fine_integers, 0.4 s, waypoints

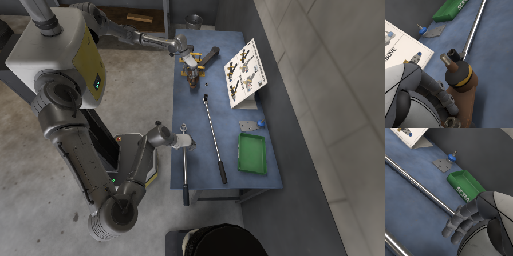R 486 -226 146, 0 0 -100, 99 17 0, 43, tips 14 21 134, 25 81 135, 7 80 136, -11 81 131. L 568 343 94, 0 2 -100, -75 66 2, 23, tips 15 -31 134, 25 -70 135, 7 -71 135, -11 -44 71. Base. Camera 442 -614 1025, 10 49 -87, 99 -8 7
48592,-22630,14572,-20224,-24026,-60,4306,1372,2103,13408,2505,8052,13502,653,8007,13553,-1129,8105,13093,56778,34253,9407,-12907,28582,334,2327,1534,-3085,13391,2527,-7008,13521,700,-7055,13533,-1057,-4357,7103,0,0,0

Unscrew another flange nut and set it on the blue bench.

48617,-22652,14546,-20222,-24020,-59,4322,1350,2013,13451,2507,8047,13505,653,8095,13563,-1132,8100,13095,57020,34322,9478,1292,31369,5,2327,1559,-3133,13473,2537,-6954,13539,702,-7065,13536,-1037,-4450,7055,-5,5,8
